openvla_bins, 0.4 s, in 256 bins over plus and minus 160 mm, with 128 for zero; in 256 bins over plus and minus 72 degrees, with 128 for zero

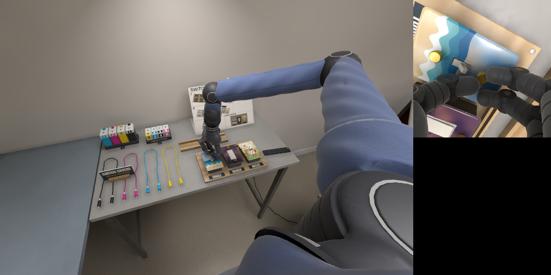R 25 87 941, 0 72 69, -65 -53 55, 1, tips 0 -15 159, 15 14 160, -15 5 157. Base. Head -32 43. Camera 1631, 0 -73 -69

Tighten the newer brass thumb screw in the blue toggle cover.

124 127 130 127 76 78 22 128 124 128 128 132 128 128 135 129 128 128 128 128 128
